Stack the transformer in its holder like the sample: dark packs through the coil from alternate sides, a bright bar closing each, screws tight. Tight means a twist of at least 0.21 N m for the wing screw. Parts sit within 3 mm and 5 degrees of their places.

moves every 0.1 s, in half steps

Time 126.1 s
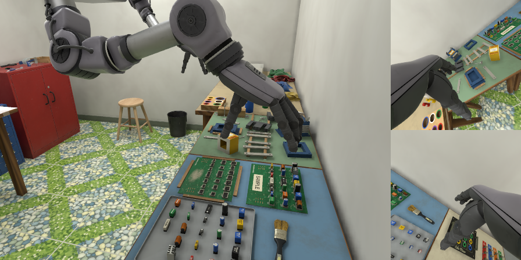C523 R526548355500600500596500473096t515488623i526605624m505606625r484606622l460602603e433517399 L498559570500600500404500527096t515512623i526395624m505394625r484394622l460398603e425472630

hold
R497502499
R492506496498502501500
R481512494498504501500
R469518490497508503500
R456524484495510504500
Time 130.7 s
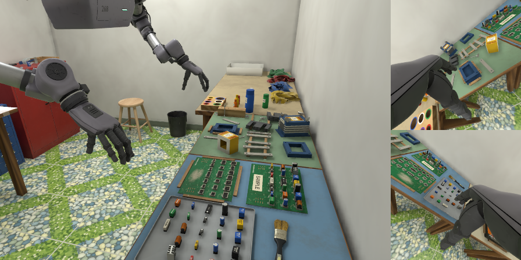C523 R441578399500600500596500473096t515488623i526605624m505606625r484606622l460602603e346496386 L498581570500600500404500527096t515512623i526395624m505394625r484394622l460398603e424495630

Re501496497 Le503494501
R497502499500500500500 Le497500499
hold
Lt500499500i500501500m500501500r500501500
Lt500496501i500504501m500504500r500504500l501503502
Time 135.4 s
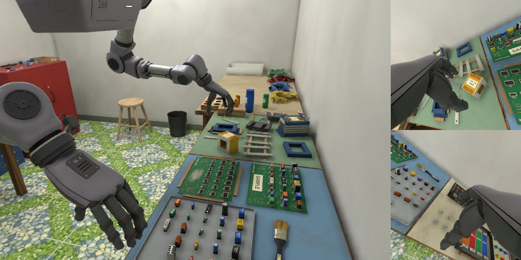C523 R460578336500600500596500473096t515488623i526605624m505606625r484606622l460602603e364496324 L523590505500600500401500487070t515496625i524411626m505410625r485410622l464413610e421540521

L532554484500446500500
L530552489502452499500
L526548490502460499500
L520542491502470499500
L513534495502480499500
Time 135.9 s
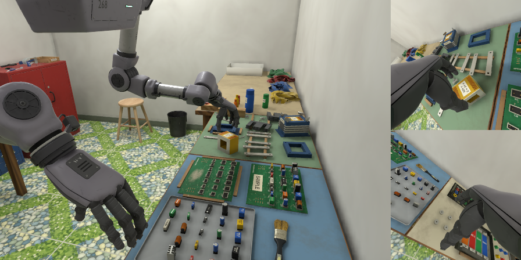C523 R460578336500600500596500473096t515488623i526605624m505606625r484606622l460602603e365496324 L531604500500600500416499446070t515496625i524411626m505410625r485410622l464413610e431550497

L508524497500490500500
L504514499
hold
hold
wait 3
L499500503
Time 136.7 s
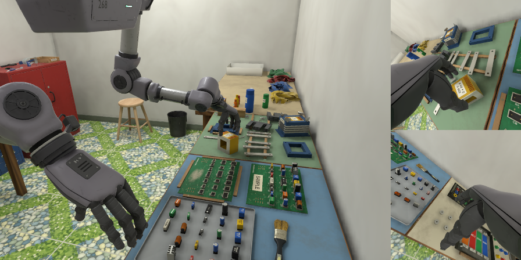C523 R460578336500600500596500473096t515488623i526605624m505606625r484606622l460602603e365496324 L533609500500600500420499440070t515496625i524411626m505410625r485410622l464413610e432551495

hold
L501500502
hold
hold
L501516502502498499500
L503532503501498497500
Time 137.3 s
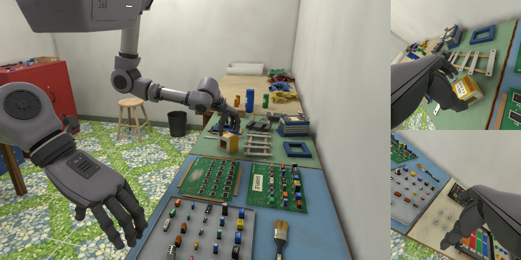C523 R460578336500600500596500473096t515488623i526605624m505606625r484606622l460602603e365496324 L533609500500600500420500440070t515496625i524411626m505410625r485410622l464413610e433551496

L503532501
L500526500
L500514500
hold
hold
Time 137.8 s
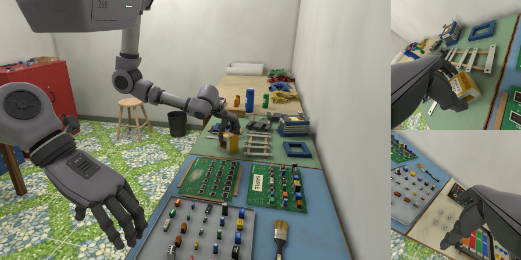C523 R460578336500600500596500473096t515488623i526605624m505606625r484606622l460602603e365496324 L533616501501600500421501439070t515496625i524411626m505410625r485410622l464413610e434551495

hold
Lt500498500i500502500m500503500r500503500l500502500
Lt500497500i500504500m500505500r500505500l501503500
Lt500497500m500505500l501503499
Lt500497500i500504500m500505500r500505500l500499499
Lt500497500i500504500m500505500r500505500
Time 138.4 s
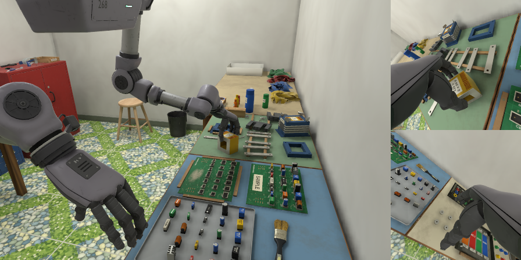C523 R460578336500600500596500473096t515488623i526605624m505606625r484606622l460602603e365496324 L533616501501600500421501439063t515493625i524415626m505416625r486415622l465418610e434551495

Lt500496500i500504500m500505500r500505500l500502499
Li500504500m500505500r500505500
Lt500496500i500505500m500502500r500505500l501503500
Lt500496500i500505500m500499500r500501500l501505500
Lt500496500i500505500m500499500r500499500l501505500
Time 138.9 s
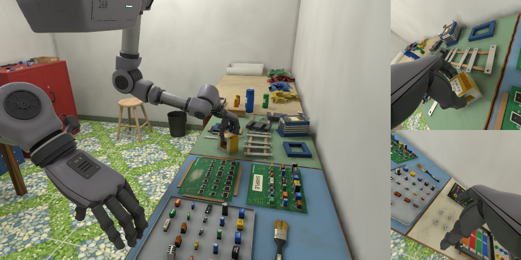C523 R460578336500600500596500473096t515488623i526605624m505606625r484606622l460602603e365496324 L533616501501600500421501439054t515489625i523420626m505420626r486421622l465420609e434551496

Li500503500m500502500r500501500l501505500
Lt500487498i499508499m500505499r500503500
Lt501477496i499513498m500508498
Lt502474495i499514497r500504499
Lt502473495i499516497m500509498l500501500
Ll500502500
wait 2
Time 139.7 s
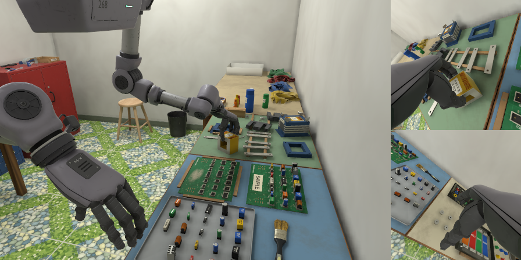C523 R460578336500600500596500473096t515488623i526605624m505606625r484606622l460602603e365496324 L533616501501600500421501439050t515486624i523421625m505421625r486421621l467427609e434551496

L499484498
L500470500
L502464512500510500500
L504462524500522500500
L503468533500536500500
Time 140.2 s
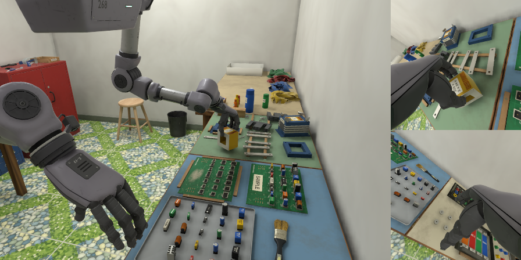C523 R460578336500600500596500473096t515488623i526605624m505606625r484606622l460602603e365496324 L533610503500600500416500446050t515486625i523422625m505421625r486421621l467427610e432550500

L503478537500546500500
L501484544500554500500
L503486548500560500500
L503488548500562500500
L502488546499564498500
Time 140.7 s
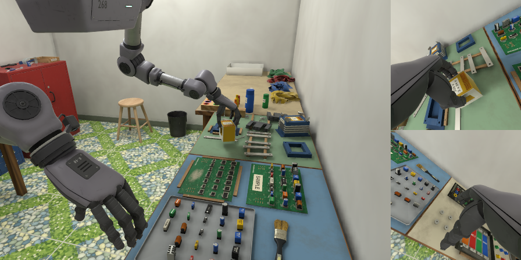C523 R460578336500600500596500473096t515488623i526605624m505606625r484606622l460602603e365496324 L534607514500600500400500495050t515486625i523422625m505421625r486421621l467427610e432539531

L502490546499564498500
L502492546500562500500
L504492545499562503500
L504492545499562503500
L504492545500558500500
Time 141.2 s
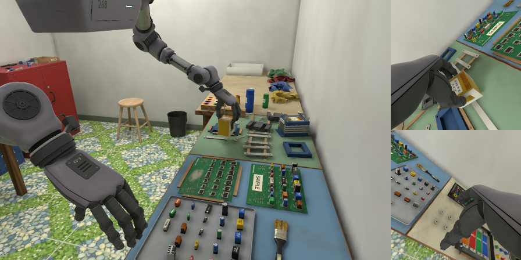C523 R460578336500600500596500473096t515488623i526605624m505606625r484606622l460602603e365496324 L534606526500600500415500553050t515486625i523422625m505421625r486421621l467427610e446517557

L502494542500554500500
L502496542501556502500
L504494545501560502500
L504492545498562501500
L504494545498564501500
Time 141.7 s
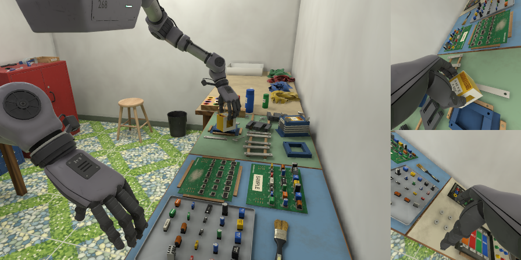C523 R460578336500600500596500473096t515488623i526605624m505606625r484606622l460602603e365496324 L535605538500600500455500589050t515486625i523422625m505421625r486421621l467427610e462507563

L504496545500564500500
L502496546501562502500t503473494
L500496547501560502500
L501498542501554502500
L501502538501544504500
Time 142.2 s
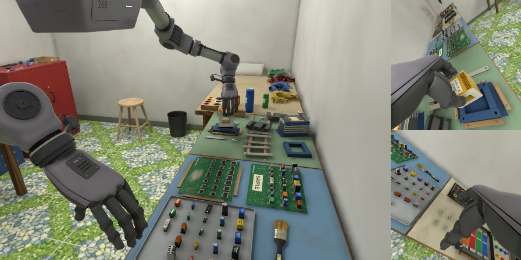C523 R460578336500600500596500473096t515488623i526605624m505606625r484606622l460602603e365496324 L535605550501600500511500599050t516486624i523422625m505421625r486421621l467427610e474518554

L500504530501534504500
L499510520501522502500
L499518509
L499516503
L500506500
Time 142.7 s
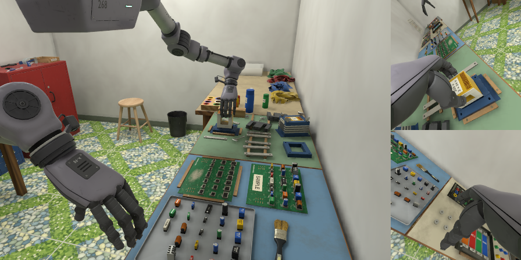C523 R460578336500600500596500473096t515488623i526605624m505606625r484606622l460602603e365496324 L535609554500600499528501596050t516486624i523421625m505421625r486421621l467427610e482524547

hold
L501496504
hold
hold
L503498501502502499500
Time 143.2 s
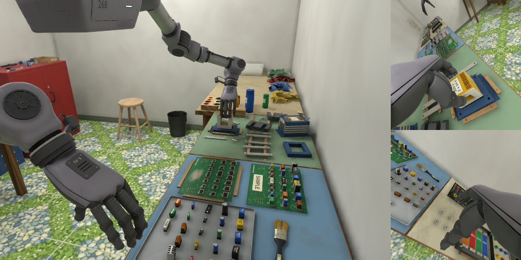C523 R460578336500600500596500473096t515488623i526605624m505606625r484606622l460602603e365496324 L535609554500600500528500596050t516486624i523421625m505421625r486421621l467427610e482524546

L504504501502504499500
L504508501
L504512501
L501516502
L496520501
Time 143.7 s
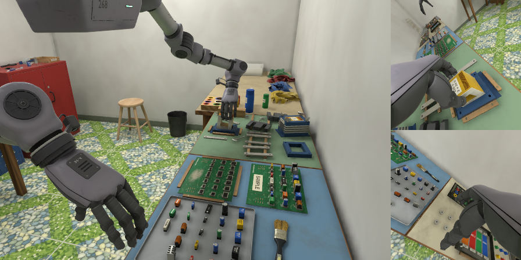C523 R460578336500600500596500473096t515488623i526605624m505606625r484606622l460602603e365496324 L537612554500600500529500596050t515486624i523422625m505421625r486421621l467427610e486526543

L494518502
hold
hold
hold
L494500502
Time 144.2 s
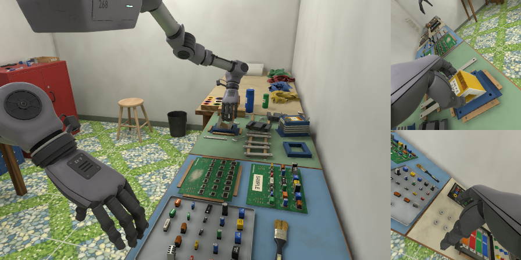C523 R460578336500600500596500473096t515488623i526605624m505606625r484606622l460602603e365496324 L537613554500600500529500596050t514486624i523422625m505421625r486421621l467427610e487526541

L496492501
L499482503
L503474501
L504470501
L503474501
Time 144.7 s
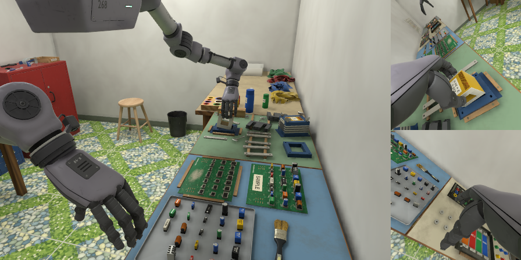C523 R460578336500600500596500473096t515488623i526605624m505606625r484606622l460602603e365496324 L537609554500600501529499596050t516486624i523421625m505421625r486422621l467427610e484524545

L503484501
L503492501
hold
hold
hold
hold
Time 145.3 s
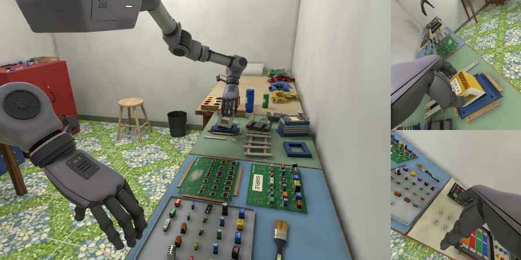C523 R460578336500600500596500473096t515488623i526605624m505606625r484606622l460602603e365496324 L537608554500600501529499596050t516486624i523421625m505421625r486422621l467427610e483523546

hold
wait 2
L499498503498500494500
L497500503496500489500
L491502505496502484500
L489504504495502481500
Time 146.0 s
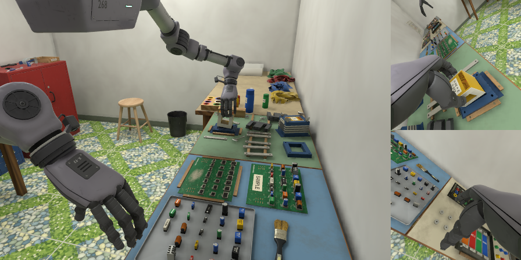C523 R460578336500600500596500473096t515488623i526605624m505606625r484606622l460602603e365496324 L536609554508600498530499595050t516486624i523421625m505421625r486422621l467427610e479522549

L491502503496500484500
L494500502498500490500
hold
L503496501499500498500
hold
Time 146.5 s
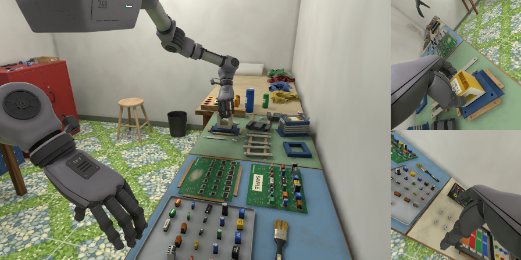C523 R460578336500600500596500473096t515488623i526605624m505606625r484606622l460602603e365496324 L535610554516599496530499595050t516486624i523421625m505421625r486422621l467427610e475520552

hold
L499500503499500498500
L499506503499502496500
L501510502
L503512501
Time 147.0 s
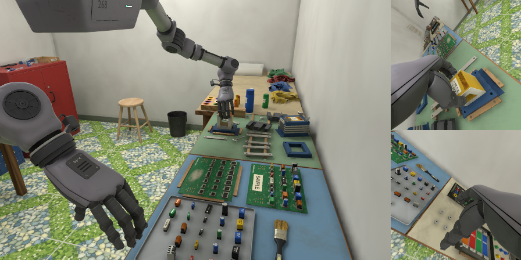C523 R460578336500600500596500473096t515488623i526605624m505606625r484606622l460602603e365496324 L535611555517598495531499595050t516486624i523421625m505421625r486422621l467427610e476521551

L499518503
L494520502
L492516503
hold
hold
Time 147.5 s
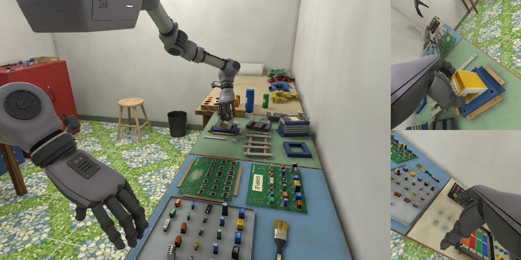C523 R460578336500600500596500473096t515488623i526605624m505606625r484606622l460602603e365496324 L537613554518598495531499595050t514486624i523421625m505421625r487423621l467427610e478523549

hold
L494502502
L498494501500500500500
L500488500
L504484499
L506486498
